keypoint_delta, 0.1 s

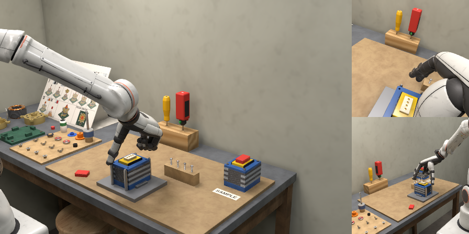R -157 562 1280, -28 93 24, 65 0 76, 136, tips 21 -15 175, 33 146 178, 9 149 178, -14 57 94, -31 56 85. Base. Camera 1496, -1 33 94, 100 2 0

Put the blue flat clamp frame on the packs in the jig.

R496494501511501518504502480t500516502i500491500m500490500r500500500l500500500
